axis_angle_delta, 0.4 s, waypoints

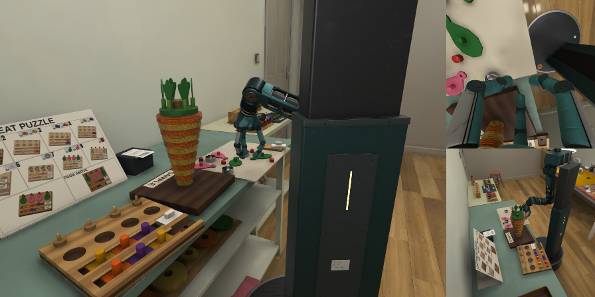R 190 208 859, -1 0 -100, -97 -26 1, 35, tips 0 -25 152, 22 13 152, -23 13 152. Base. Camera -764 286 1185, 95 1 -30, 0 -100 -3

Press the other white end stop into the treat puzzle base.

position: 13.4 -6.9 0.0; rotation: -0.01 -0.03 -1.00 23.6; gripper: 3.5; thumb: 0.0 0.1 0.0; index: 0.0 0.0 0.0; middle: -0.1 0.0 0.0
base: 0.0 0.0 0.0
